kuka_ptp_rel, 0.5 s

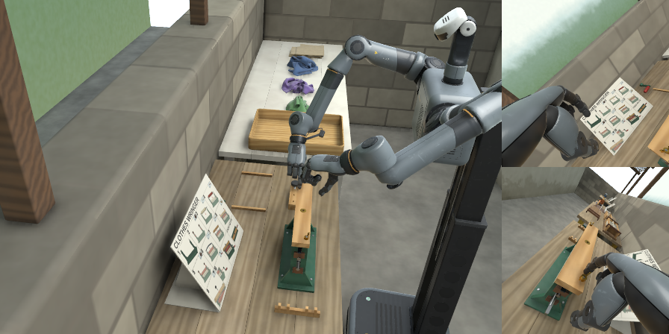R joints 107 27 -140 90 38 25 59, 528 58 238, -4 3 -100, 1 100 3, 44, tips 16 11 123, 28 99 123, 6 44 75, -13 40 67. L joints 34 146 -72 119 24 30 83, 449 494 508, 27 -7 -96, -93 23 -28, 26, tips 16 -18 124, 26 -75 125, 6 -44 75, -13 -40 67. Torso joints 826. Base. Camera 398 1558 1225, 18 -83 -53, -97 -22 2

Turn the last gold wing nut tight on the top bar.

R: PTP_REL {A1 -0.29, A2 -0.70, A3 -0.58, A4 -1.45, A5 0.04, A6 1.15, A7 0.42}
R: GRIP(25.2)
R: SET_index({index_x -1.1, index_y -16.4, index_z 0.6})
L: PTP_REL {A1 -0.86, A2 -1.17, A3 1.15, A4 -0.72, A5 -0.22, A6 -0.63, A7 0.64}
SET_base({forward -0.7, left 0.0, turn_left 0.05})
